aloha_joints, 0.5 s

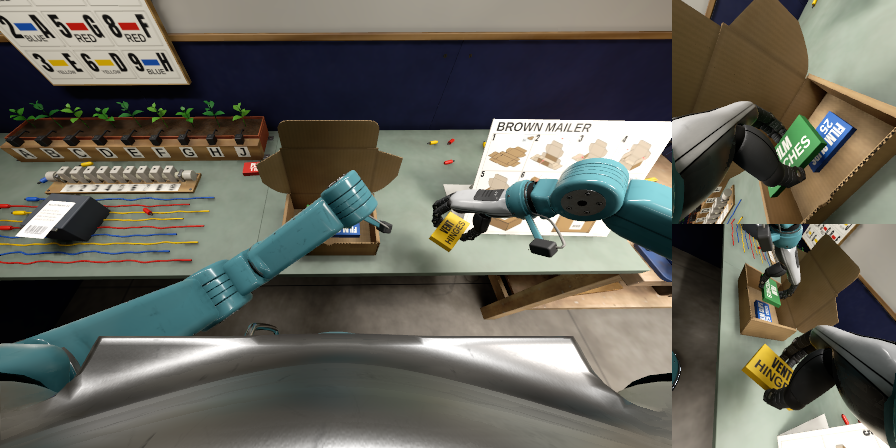R joints 28 76 -40 128 75 -50 -4, 359 -258 137, 0 0 -100, 65 76 0, 45, tips 15 16 124, 21 75 125, 4 75 125. L joints 33 -2 -55 103 -13 -108 39, 422 8 102, 2 26 -96, -100 8 0, 53, tips 15 -13 124, 21 -80 125, 4 -81 125. Torso joints 472. Base. Head 0 57. Camera 95 0 566, 54 0 -84, 0 -100 0
[0.585, -0.034, -0.965, 1.797, -0.220, -1.885, 0.685, 0.55, 0.015, -0.013, 0.124, 0.021, -0.080, 0.125, 0.004, -0.081, 0.125, 0.493, 1.334, -0.704, 2.241, 1.305, -0.877, -0.072, 0.46, 0.015, 0.016, 0.124, 0.021, 0.075, 0.125, 0.004, 0.075, 0.125, 0.472, 0.000, 0.000, 0.000, 0.000, 0.998]

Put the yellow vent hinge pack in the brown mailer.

[0.680, -0.034, -1.161, 1.531, -0.114, -1.740, 0.980, 0.40, 0.016, -0.032, 0.121, 0.021, -0.068, 0.123, 0.005, -0.073, 0.124, 0.492, 1.335, -0.704, 2.240, 1.307, -0.875, -0.074, 0.31, 0.017, 0.034, 0.121, 0.020, 0.064, 0.123, 0.005, 0.067, 0.123, 0.472, 0.000, 0.000, 0.000, 0.001, 0.998]
